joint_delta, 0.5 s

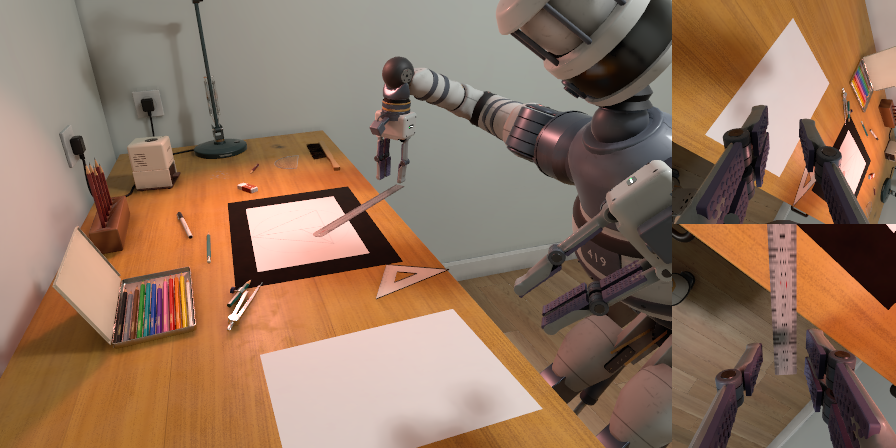R joints 143 106 94 121 94 113 -21, 261 -477 798, 4 -5 -100, 59 -80 7, 38. L joints 153 87 103 140 105 78 -71, 359 236 926, 61 -33 -72, 52 -52 68, 28. Torso joints 309. Camera 633 573 1201, -19 -88 -43, -97 24 -6

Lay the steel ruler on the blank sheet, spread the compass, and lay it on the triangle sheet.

R451527541471523511448500 L500508500506491511465500
